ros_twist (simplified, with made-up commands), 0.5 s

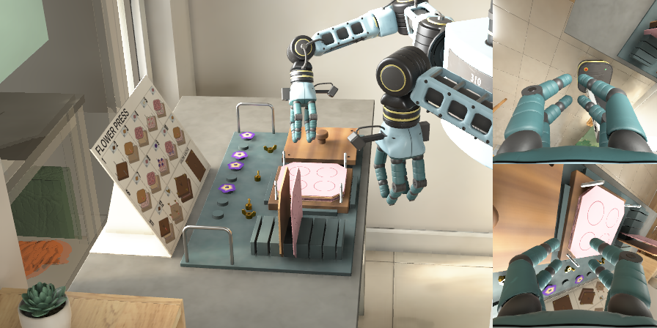R 335 -409 107, 16 52 -84, 14 83 54, 42, tips 19 -29 131, 19 29 131, -19 29 131, -19 -29 131. L 391 260 316, 0 0 -100, 0 -100 0, 8, tips 19 12 131, 19 -12 131, -19 -12 131, -19 12 131. Base. Camera 931 1372 1028, -21 -86 -47, -96 27 -5

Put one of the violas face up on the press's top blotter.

right_twist: {linear: {x: 0.082, y: -0.179, z: 0.005}, angular: {x: -0.51, y: -0.15, z: 1.11}}
right_gripper: {position: 0.043}
right_thumb: {thumb_x: 0.000, thumb_y: 0.000, thumb_z: 0.000}
right_index: {index_x: 0.000, index_y: 0.000, index_z: 0.000}
right_middle: {middle_x: 0.000, middle_y: 0.000, middle_z: 0.000}
right_ring: {ring_x: 0.000, ring_y: 0.000, ring_z: 0.000}
left_twist: {linear: {x: 0.000, y: -0.001, z: 0.000}, angular: {x: 0.00, y: 0.00, z: 0.00}}
left_gripper: {position: 0.008}
left_thumb: {thumb_x: 0.000, thumb_y: 0.000, thumb_z: 0.000}
left_index: {index_x: 0.000, index_y: 0.000, index_z: 0.000}
left_middle: {middle_x: 0.000, middle_y: 0.000, middle_z: 0.000}
left_ring: {ring_x: 0.000, ring_y: 0.000, ring_z: 0.000}
cmd_vel: {linear: {x: 0.000, y: 0.000}, angular: {z: 0.000}}
